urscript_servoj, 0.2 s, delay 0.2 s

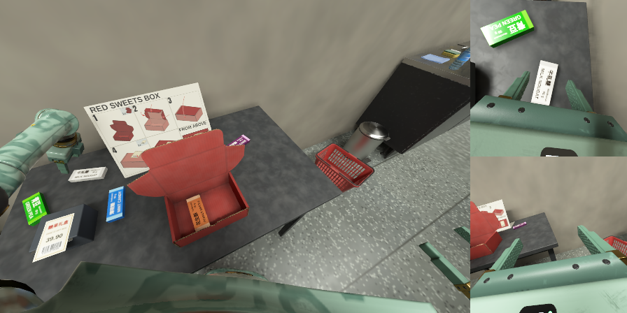R joints -41 18 54 108 -67 72 -110, 257 -478 981, 92 38 -7, 38 -93 -2, 110. L joints 47 58 -36 56 69 -105 -53, 440 682 897, -13 47 -88, 97 25 -1, 72. Torso joints 359. Base. Head 5 51. Camera 134 7 1390, 62 6 -78, 9 -100 0
servoj([-0.7211, 0.3098, 0.9393, 1.8924, -1.1777, 1.2637, -1.9197]) # right
rq_move(0) # right
servoj([0.8215, 1.0063, -0.6219, 0.9699, 1.2009, -1.8300, -0.9233]) # left
rq_move(87) # left
set_torso([0.359])
set_base([0.000, 0.000, 0.0000])
set_head([0.0934, 0.8931])

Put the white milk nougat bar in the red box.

servoj([0.8241, 0.9944, -0.6273, 0.9458, 1.1847, -1.8057, -0.9380]) # left
